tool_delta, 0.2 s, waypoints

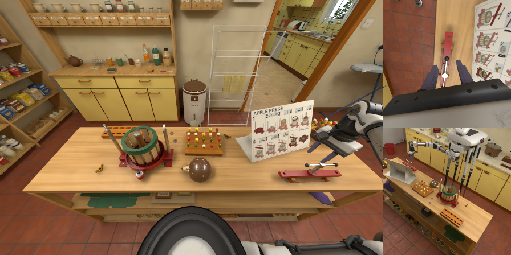R 529 457 305, -1 100 0, -36 0 93, 44. Base. Head 0 44. Camera 666, 0 69 72, 100 0 0

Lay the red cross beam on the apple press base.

R450486512499499495500
